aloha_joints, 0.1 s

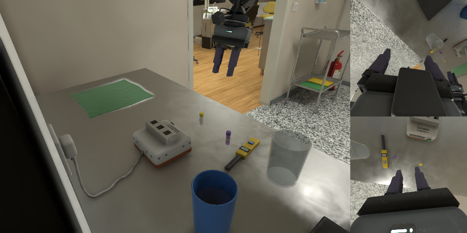R joints 5 100 -21 122 -56 -7 -83, 386 -462 217, 28 2 -96, 36 -93 8, 34. L joints 114 20 -98 127 -66 16 -122, 323 1 335, -2 -17 -98, 62 -78 12, 94. Torso joints 674. Base. Camera 862 -25 441, -48 -71 -51, -81 58 -5
[1.998, 0.356, -1.719, 2.216, -1.151, 0.288, -2.124, 1.00, 0.083, 1.751, -0.375, 2.134, -0.977, -0.121, -1.440, 0.36, 0.674, 0.000, 0.000, 0.000]

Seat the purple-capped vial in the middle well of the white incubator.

[1.998, 0.356, -1.719, 2.216, -1.151, 0.287, -2.124, 1.00, 0.082, 1.719, -0.450, 2.177, -0.879, -0.242, -1.301, 0.36, 0.674, 0.000, 0.000, 0.000]
